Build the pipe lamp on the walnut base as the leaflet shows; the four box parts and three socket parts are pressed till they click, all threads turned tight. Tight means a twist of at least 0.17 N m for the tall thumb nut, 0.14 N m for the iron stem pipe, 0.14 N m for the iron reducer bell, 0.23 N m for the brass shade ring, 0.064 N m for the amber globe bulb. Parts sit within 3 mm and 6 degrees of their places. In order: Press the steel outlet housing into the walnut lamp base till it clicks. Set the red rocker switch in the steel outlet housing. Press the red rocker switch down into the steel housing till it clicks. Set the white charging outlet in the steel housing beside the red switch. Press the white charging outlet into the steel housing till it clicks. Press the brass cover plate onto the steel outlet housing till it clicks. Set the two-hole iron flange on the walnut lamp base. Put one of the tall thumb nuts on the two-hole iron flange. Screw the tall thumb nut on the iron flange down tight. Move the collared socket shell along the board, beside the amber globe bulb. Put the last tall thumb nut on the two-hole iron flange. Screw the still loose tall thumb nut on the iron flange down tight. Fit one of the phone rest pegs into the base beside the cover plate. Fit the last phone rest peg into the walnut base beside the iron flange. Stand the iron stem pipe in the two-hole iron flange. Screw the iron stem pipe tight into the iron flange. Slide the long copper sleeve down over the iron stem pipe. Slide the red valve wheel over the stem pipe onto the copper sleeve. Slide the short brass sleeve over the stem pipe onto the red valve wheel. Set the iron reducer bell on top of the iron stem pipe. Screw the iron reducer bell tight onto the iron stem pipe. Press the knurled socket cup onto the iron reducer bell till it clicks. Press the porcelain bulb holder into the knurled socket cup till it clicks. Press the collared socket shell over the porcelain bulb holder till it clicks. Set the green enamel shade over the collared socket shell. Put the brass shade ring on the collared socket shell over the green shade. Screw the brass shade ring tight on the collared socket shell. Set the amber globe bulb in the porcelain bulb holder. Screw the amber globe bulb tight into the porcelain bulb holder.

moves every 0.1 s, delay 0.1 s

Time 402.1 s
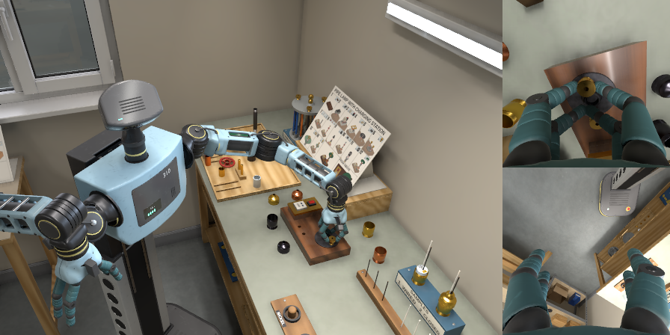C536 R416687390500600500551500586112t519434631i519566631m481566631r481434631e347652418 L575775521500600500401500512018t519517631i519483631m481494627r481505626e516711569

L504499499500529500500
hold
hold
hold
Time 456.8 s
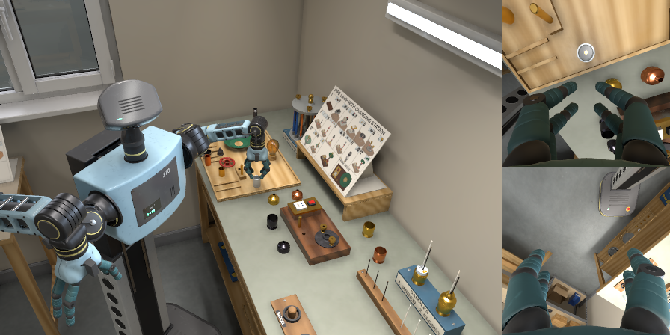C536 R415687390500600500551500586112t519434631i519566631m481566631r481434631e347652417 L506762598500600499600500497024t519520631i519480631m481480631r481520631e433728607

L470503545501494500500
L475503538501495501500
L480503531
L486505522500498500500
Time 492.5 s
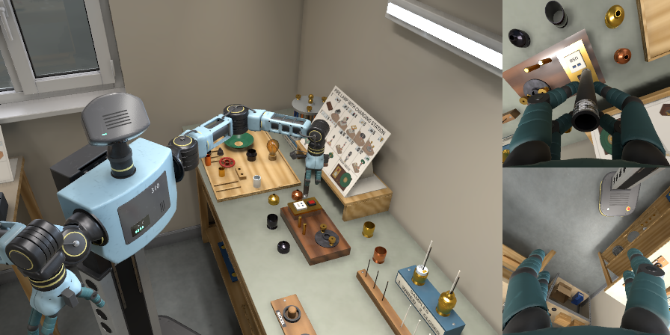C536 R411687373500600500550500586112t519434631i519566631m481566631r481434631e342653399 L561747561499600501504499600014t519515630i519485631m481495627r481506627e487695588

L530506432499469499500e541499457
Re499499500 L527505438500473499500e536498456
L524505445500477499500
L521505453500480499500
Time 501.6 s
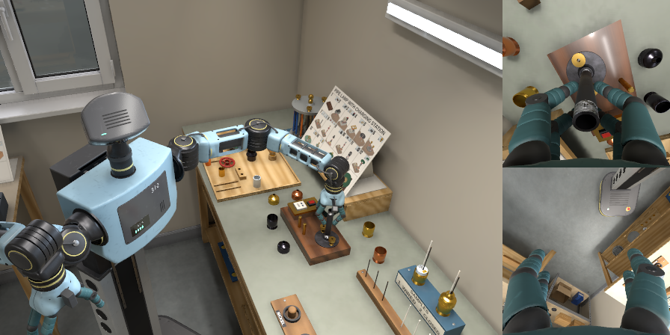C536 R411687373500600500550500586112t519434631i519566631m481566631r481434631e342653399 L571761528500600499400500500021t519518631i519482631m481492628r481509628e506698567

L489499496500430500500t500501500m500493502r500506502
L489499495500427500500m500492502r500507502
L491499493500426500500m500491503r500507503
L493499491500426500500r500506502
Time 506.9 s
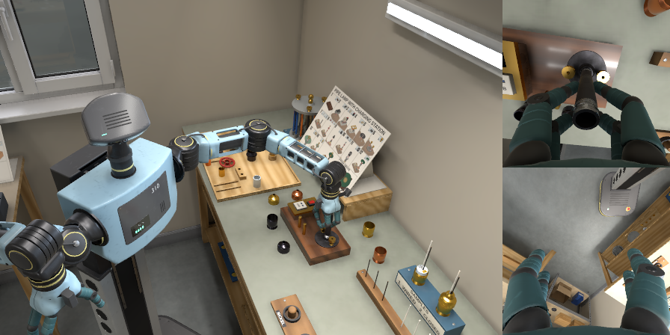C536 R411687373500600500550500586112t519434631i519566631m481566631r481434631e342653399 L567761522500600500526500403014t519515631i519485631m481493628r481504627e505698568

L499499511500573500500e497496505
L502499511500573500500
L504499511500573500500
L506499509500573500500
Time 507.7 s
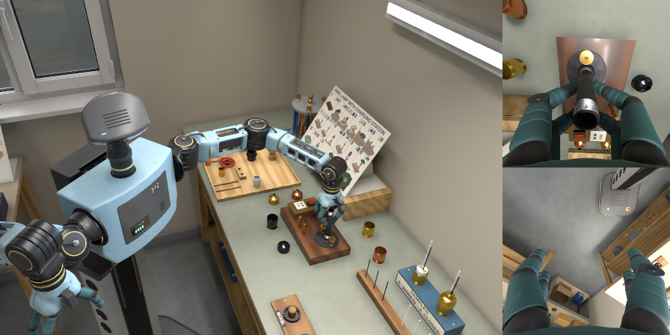C536 R411687373500600500550500586112t519434631i519566631m481566631r481434631e342653399 L570761528500600500404500474014t519515631i519484631m481493628r481504627e505698568

L506499500500547500500
L504499500500529500500
hold
hold
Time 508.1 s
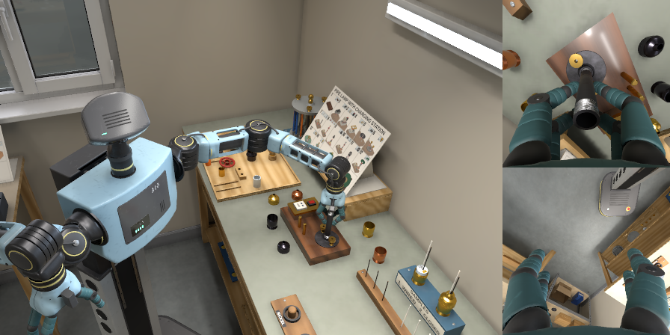C536 R411687373500600500550500586112t519434631i519566631m481566631r481434631e342653399 L572761528500600500403500524014t519515631i519485631m481493628r481504627e506698566

hold
hold
L498499500500497500500t500488496i501518493m500509496r500491496
L498499501500491500500t500496499i500506498m500503499r500497499
L496499501500479500500t500501500i500499500m500499500r500501500
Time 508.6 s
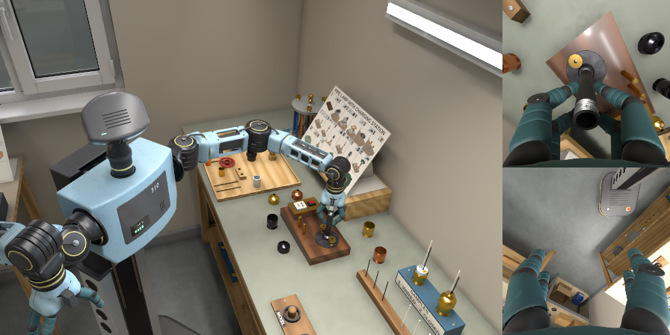C536 R411687373500600500550500586112t519434631i519566631m481566631r481434631e342653399 L573761528500600500403500526014t519515631i519484631m481493628r481505627e506699566

L493499501500464500500t500503500i500497500m500497500r500503500
L490499500500449500500t500504500i500495500m500496500r500504500e496496507
L489499498500437500500
L489499496500430500500t500501500i500498500m500495501r500506501
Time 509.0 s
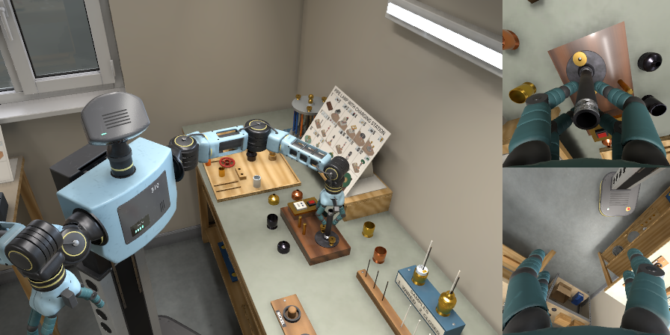C536 R411687373500600500550500586112t519434631i519566631m481566631r481434631e342653399 L571761528500600500400500492021t519518631i519482631m481490628r481507628e506698567

L489500494500427500500m500494502r500508502
L491500492500426500500t500501500m500493502r500509502
L492500491500426500500t500501500m500494502r500508502
L495499489500426500500m500495501
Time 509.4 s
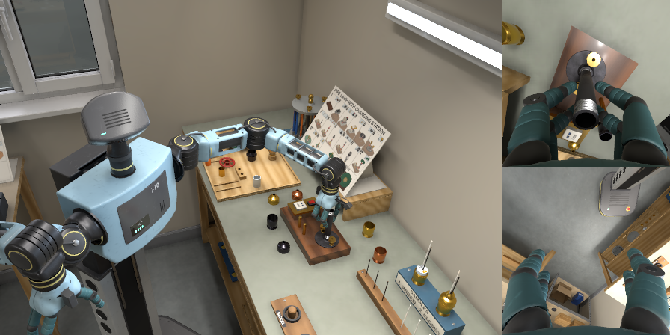C536 R411687373500600500550500586112t519434631i519566631m481566631r481434631e342653399 L568761526500600500446500416024t519520631i519479631m481484630r481516630e505698569

L497499489500426500500
L500499488500426500500r500502501e505498492
L502500489500426500500
L504499490500426500500
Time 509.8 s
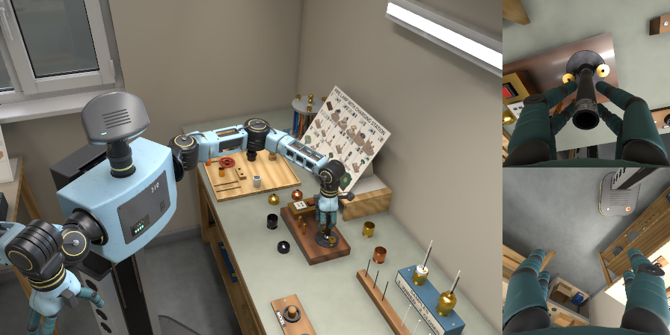C536 R411687373500600500550500586112t519434631i519566631m481566631r481434631e342653399 L567761523500600500517500401025t519521631i519479631m481480631r481519631e505698568

L506500492500426500500
L508499493500426500500
L510500495501426500500
L510499497501426500500
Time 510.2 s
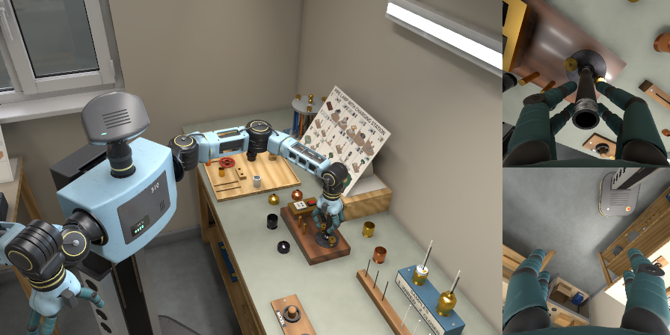C536 R411687373500600500550500586112t519434631i519566631m481566631r481434631e342653399 L569761520500600499585500447025t519521631i519479631m481480631r481520631e507698564

L511499500501426500500
L510499503500426499500
L510500505500426499500e502498494
L508500507500426499500
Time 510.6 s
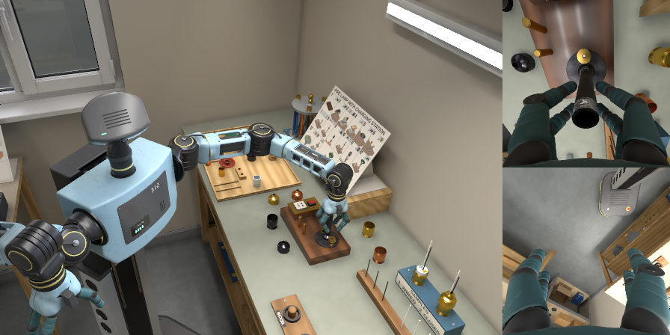C536 R411687373500600500550500586112t519434631i519566631m481566631r481434631e342653399 L573761519499600500596501529025t519521631i519479631m481480631r481520631e509699561

L507499509500427500500
L505499510500427500500
L503499511500426500500
L500500512500426500500
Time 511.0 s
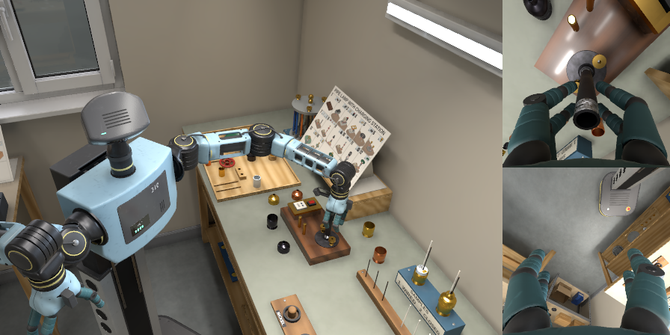C536 R411687373500600500550500586112t519434631i519566631m481566631r481434631e342653399 L576761522500600500532500595025t519521631i519479631m481480631r481520631e509699560

L498500512500428500500
L496500510500439500500
L496499508500452500500
L497499505500471500500
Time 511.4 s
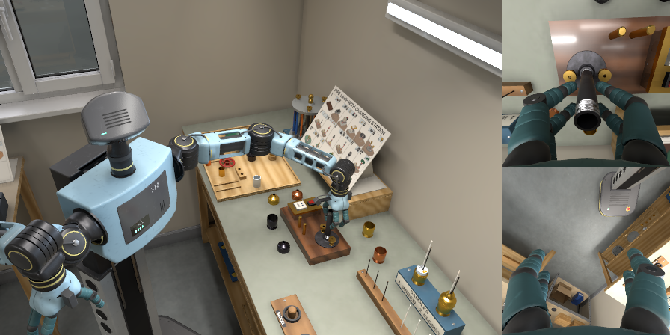C536 R411687373500600500550500586112t519434631i519566631m481566631r481434631e342653399 L576762526500600500457500590025t519521631i519479631m481480631r481520631e508699562

hold
hold
L499499500500499500500
hold
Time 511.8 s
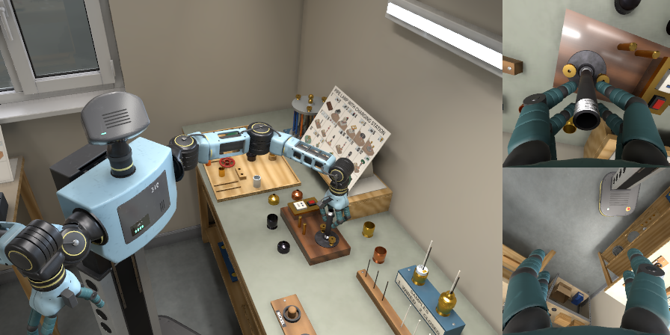C536 R411687373500600500550500586112t519434631i519566631m481566631r481434631e342653399 L575762526500600500441500581025t519521631i519479631m481480631r481520631e508699563

hold
L499499500500501500500t500495500i500505500m500504500r500495500
L499499500500503500500
L500499499500508500500t500495500i500505500m500504500r500495500
L500499498500514500500t500499500i500505500m500504500r500495500
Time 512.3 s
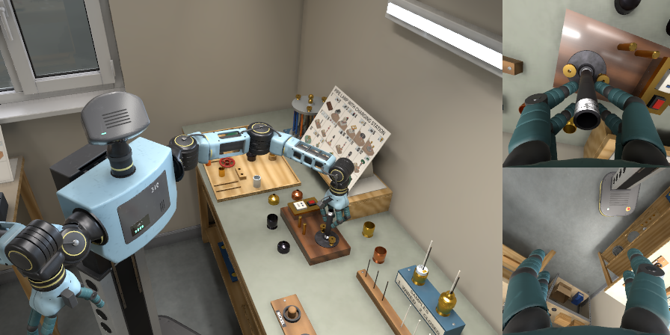C536 R411687373500600500550500586112t519434631i519566631m481566631r481434631e342653399 L575761526500600500442500581018t519517631i519483631m481483631r481517631e508699562

L501500496500527500500i500501500m500504501r500496500
L501500494500540500500t500498499i500502499m500501500r500498499
L501500492500554500500t500492497i500510496m500508497r500491496e504497492
L500499490500563500500t500486495i500519492m500515493r500484493
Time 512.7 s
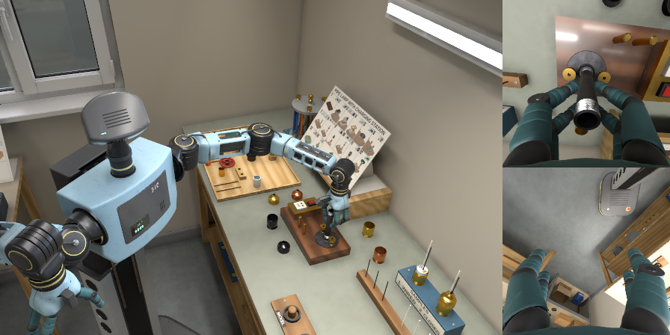C536 R411687373500600500550500586112t519434631i519566631m481566631r481434631e342653399 L576762525500600500471500596018t519517631i519483631m481486631r481513631e509699561

L498499489500569500500t500484493i500524489m500519490r500480490
L496499489500572500500r500486492
L493499490500573500500t499484494m500513493r500488493
L491499491500573500500
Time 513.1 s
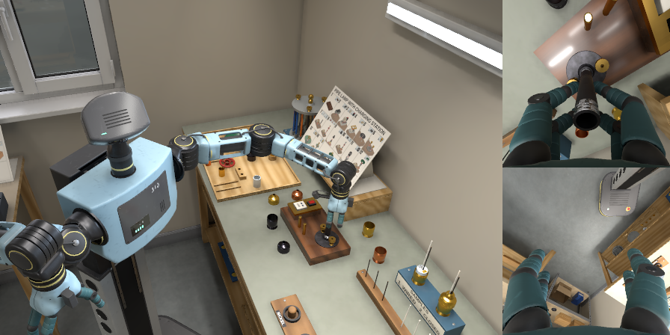C536 R411687373500600500550500586112t519434631i519566631m481566631r481434631e342653399 L576762522500600500538500593014t519515630i519485631m481493628r481504627e510698559

L490499493500572500500
L489499494499572500500
L488499497499572500500
L487499499500573500500
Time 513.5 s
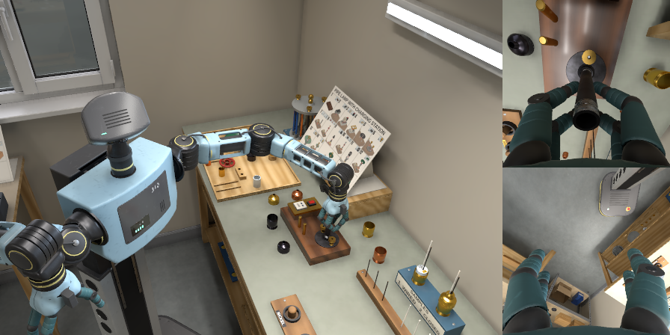C536 R411687373500600500550500586112t519434631i519566631m481566631r481434631e342653399 L573762519500600500597500525014t518515631i519484631m481493628r481504627e509699561

L487499502500573500500
L488499504500573500500
L489499506500572501500e495495510
L490499508500573500500
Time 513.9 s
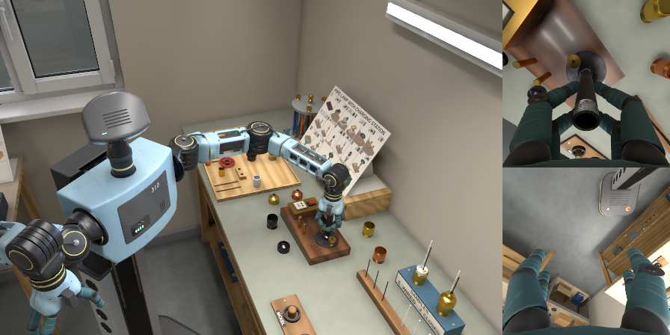C536 R411687373500600500550500586112t519434631i519566631m481566631r481434631e342653399 L569762520500600500589500454014t518515631i519484631m481493628r481504627e507699564

L492499509500572500500
L494499511500573500500
L497499512500573500500
L499499512500573500500
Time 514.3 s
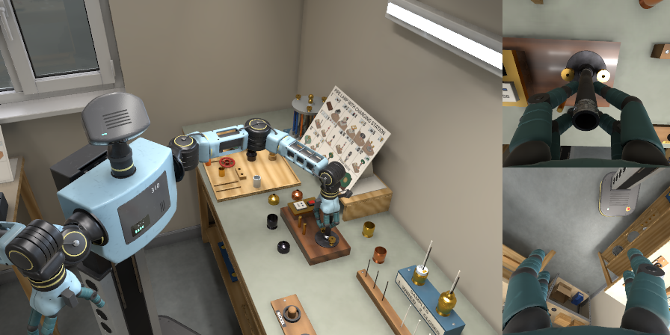C536 R411687373500600500550500586112t519434631i519566631m481566631r481434631e342653399 L567762523500600500516500401014t518515631i519484631m481493628r481504627e505698568

L501499511500573500500
L504499511500572500500
L506499509500572500500
L508499508500573500500i499524489
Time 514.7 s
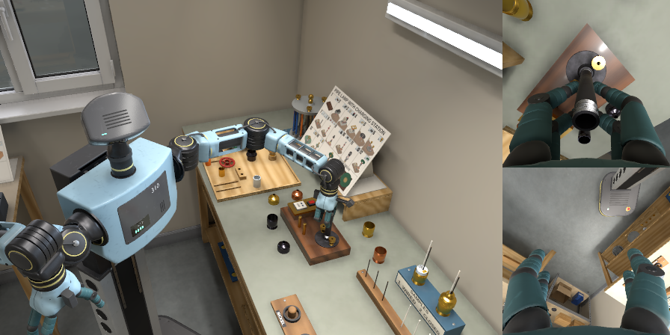C536 R411687373500600500550500586112t519434631i519566631m481566631r481434631e342653399 L568762526500600500438500422014t518515631i519484631m481493628r481504627e505698569

L509499506500573500500
L510499504500571500500e506497491
L509499502500561500500
L507499500500547500500
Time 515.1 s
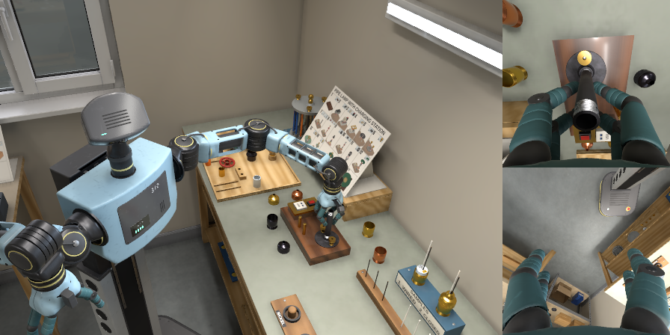C536 R411687373500600500550500586112t519434631i519566631m481566631r481434631e342653399 L571762528500600500401500483014t518515631i519484631m481493628r481504627e505698568

L504499500500529499500
hold
Lt501485494i499524489
L499499500500501500500i499524489
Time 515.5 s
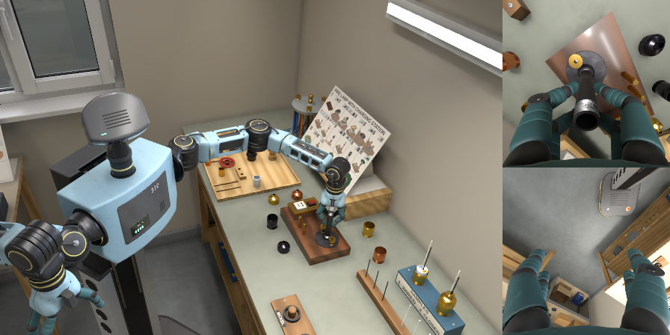C536 R411687373500600500550500586112t519434631i519566631m481566631r481434631e342653399 L573762528500600500403500525014t518515631i519485631m481493628r481504627e506698566

Li499524489
L499499500i499524489
L499499500500498500500t500492497i499513495m500506497r500494497
L498499501500495500500t499500500i500499500m500501500r500501500
L497499501500485500500t500502500i500498500m500498500r500502500
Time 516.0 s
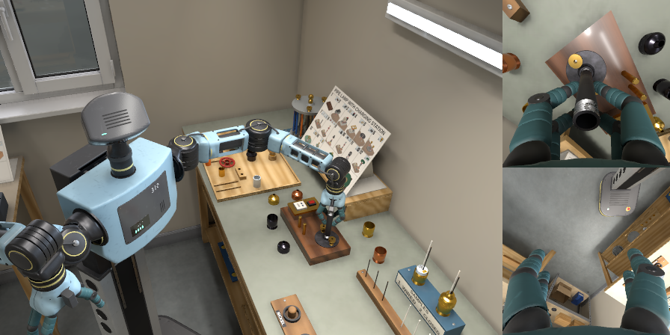C536 R411687373500600500550500586112t519434631i519566631m481566631r481434631e342653399 L573762528500600500403500525016t519516631i519484631m481493628r481505628e506698566

L494499501500472500500t500504500i500496500m500496500r500504500
L492499500500456500500t500504500i500496500m500495500r500504500
L490499499500442500500
L489499497500433500500i500499500m500494502r500508502
